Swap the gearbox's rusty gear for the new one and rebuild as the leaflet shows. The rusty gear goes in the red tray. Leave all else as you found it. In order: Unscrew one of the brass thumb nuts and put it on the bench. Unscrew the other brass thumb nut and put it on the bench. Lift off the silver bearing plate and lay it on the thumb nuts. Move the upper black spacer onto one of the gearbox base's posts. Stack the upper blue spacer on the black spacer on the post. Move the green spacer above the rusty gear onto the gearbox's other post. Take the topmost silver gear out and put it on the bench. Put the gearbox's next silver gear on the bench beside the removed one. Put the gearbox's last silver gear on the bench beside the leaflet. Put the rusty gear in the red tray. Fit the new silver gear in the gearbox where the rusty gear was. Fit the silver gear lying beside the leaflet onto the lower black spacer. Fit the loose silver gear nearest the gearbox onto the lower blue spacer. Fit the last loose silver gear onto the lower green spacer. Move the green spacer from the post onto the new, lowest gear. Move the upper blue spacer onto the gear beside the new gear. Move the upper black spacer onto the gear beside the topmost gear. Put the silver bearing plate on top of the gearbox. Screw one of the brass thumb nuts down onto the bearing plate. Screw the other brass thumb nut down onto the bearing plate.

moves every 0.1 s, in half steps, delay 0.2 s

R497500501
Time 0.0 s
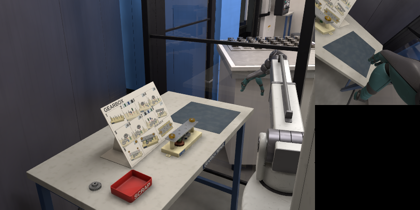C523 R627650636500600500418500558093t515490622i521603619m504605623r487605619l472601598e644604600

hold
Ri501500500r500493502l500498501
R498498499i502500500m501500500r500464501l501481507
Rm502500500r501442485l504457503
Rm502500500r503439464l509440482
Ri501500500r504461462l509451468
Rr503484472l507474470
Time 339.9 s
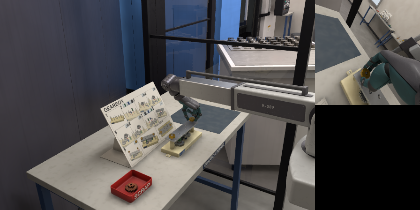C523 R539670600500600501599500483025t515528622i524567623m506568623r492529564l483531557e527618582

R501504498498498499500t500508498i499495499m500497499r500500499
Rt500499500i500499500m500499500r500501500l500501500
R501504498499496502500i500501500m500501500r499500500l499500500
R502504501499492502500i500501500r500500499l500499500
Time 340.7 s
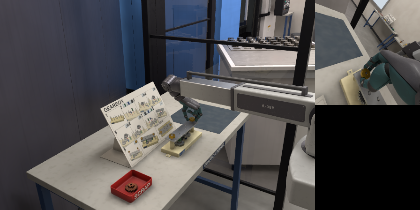C523 R540671600500600500600500498029t515525622i524569623m506569623r492528565l482531556e528618580

R501500498502386501500t500497500r500501505l500500505
R501500498502382501500l500501509
R500498500502382501500r499502507l500500505
R500498500502382501500l500501508
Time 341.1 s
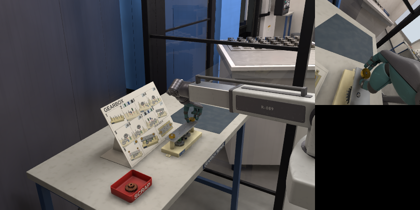C523 R540671599500600499575501566038t515521622i524573623m506574623r492529569l483531561e536618563

R500500500503382502500r499502506
R500500500502384504500r500501503
R502498501501388503500l500501502
R501498503501392503500l500501502
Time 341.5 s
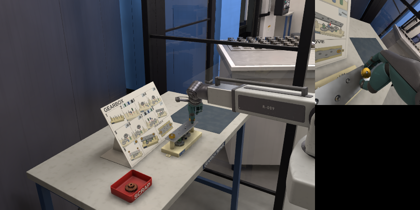C523 R539671599501600499499501600038t515521622i524574623m506574623r491531577l482532569e556618553

R501498503501394503500
R501498503500394504500
R500498504500390504500
R498498503498386503500
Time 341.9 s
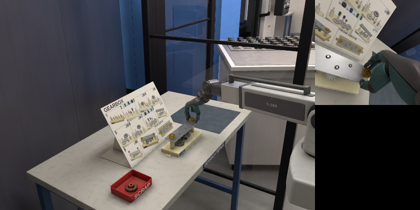C523 R540671599502600500428501570038t515521622i524574623m506574623r491532578l482532570e572618560

R498498503498384503500
R498498503498384503500
R499498502499382502500
R499498502497382501500
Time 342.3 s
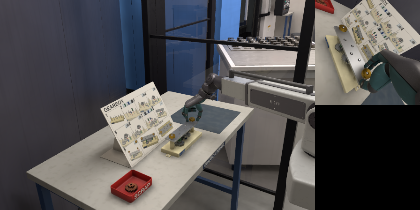C523 R540671599501600501400501495038t515521622i524574623m506574623r491532578l482532570e577618579

R501498503496382500500
R498500503497384498500
R498500503498400499500
R499498502498426499500
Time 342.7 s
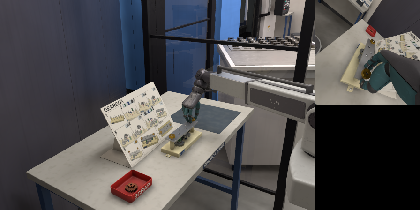C523 R540671599500600501438501421038t515521622i524574623m506574623r491532578l482532570e567618599

R498498499498456499500
hold
hold
Rt500501500i500498500m500499500
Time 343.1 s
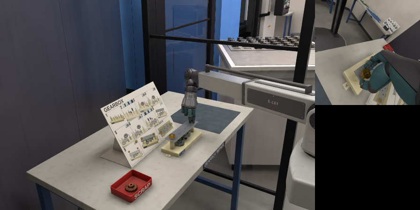C523 R540671599499600500481500402038t515521622i524574623m506574623r491532578l482532570e554618605

R499498502t500505500i500494500m500495500
R499498502498502499500t500506500i500493500m500494500
R500498500500504500500t500505500i500493500m500494500
R500498500500504500500t500505500i500493500m500494500
R500498500500504500500t500502499i500497499m500499499
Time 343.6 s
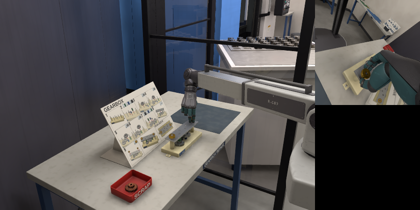C523 R540671600500600500480500402029t515525622i524569623m506570623r491532578l482532570e553618606

R499498502500508500500t501509497i499495499m500496498r500499498l500500499
R499498502500528500500t502516495i498492498m500493497r500499496l501499496
R500498500500552500500t502514496
R500498500500580500500r500499496l502499496
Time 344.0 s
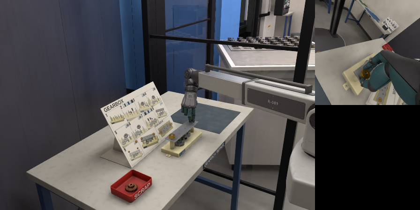C523 R539670599500600500476500403027t515525622i524566623m506568623r491532578l482532570e554618606

R500498500500602500500t502514496r500499496l502500496
R500498500500616500500t502516495i499491498m499492497r500499496
R500498500502618501500t502518494i498490498r500499496l501499496
R500498500502616501500i498489498m500491497r500499496l500499496
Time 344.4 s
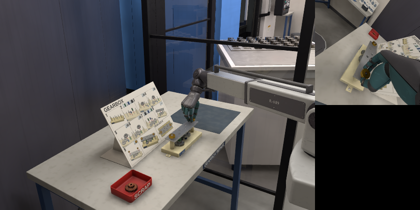C523 R539670600501600500430500429025t515527622i524566623m507567623r492530574l483531565e567618600

R500500500502616501500t503518494r500499496
R500500500502616501500r500499496l500500497
R500500500503616499500r500499496
R500500500503612499500
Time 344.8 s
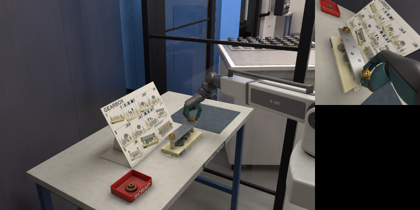C523 R539671600501600499400501507024t515527622i524566623m506567623r492529569l483530560e577618579

R501500498503608499500m499491497r500500497l501501499
R501500498501604498500
R500500500501606498500
R500500500502610497500i498488497r500501497
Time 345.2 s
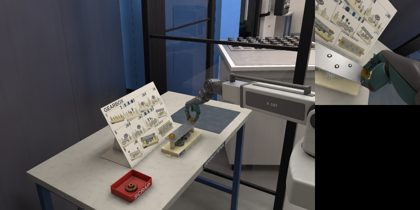C523 R540671600500600499437501578024t515528622i524567623m507567623r492528566l483531557e573617560

R500500500502612497500
R500500500502616497500
R500500500499616497500
R500500500499618497500
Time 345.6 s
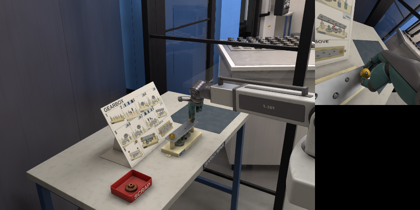C523 R539671600499600499511501599024t516528622i524567623m506567623r492529564l484531556e556617553

R500500500498618496500
R500498500498616496500
R500498500498616496500
R500498500497598498500
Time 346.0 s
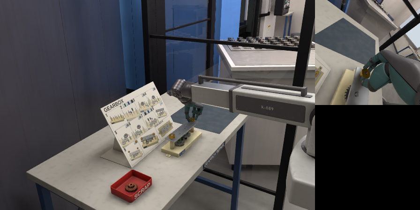C523 R539671600499600501582501557024t516527622i524566623m506566623r492529564l484531556e536618562

R500498500498572499500
R500498500498542499500
R500498500498516499500t500518494m500492497
hold
